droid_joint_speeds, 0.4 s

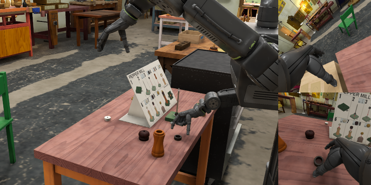R joints -48 23 10 123 22 -30 46, 291 -290 46, 25 43 -87, 86 -50 0, 53, tips 13 -7 104, 12 80 106, 5 37 63, -8 34 55, -18 33 50. L joints 126 7 -111 87 90 -69 80, 548 -53 453, 0 0 -100, -100 0 0, 81, tips 13 10 103, 18 -89 104, 3 -90 105, -11 -90 102, -24 -88 86. Torso joints 876. Base. Camera 272 1012 690, 15 -93 -34, -98 -18 4

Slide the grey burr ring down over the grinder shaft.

[0.13, -0.06, -0.11, -0.23, -0.05, 0.12, -0.06, 0.47, 0.000, 0.012, -0.002, 0.001, -0.017, -0.001, 0.000, 0.000, 0.000, 0.000, 0.000, 0.000, 0.000, 0.000, 0.000, 0.00, 0.00, 0.00, 0.00, 0.00, 0.00, 0.00, 0.00, 0.000, 0.000, 0.000, 0.000, 0.000, 0.000, 0.000, 0.000, 0.000, 0.000, 0.000, 0.000, 0.000, 0.000, 0.000, 0.000, 0.000, 0.000, 0.000]
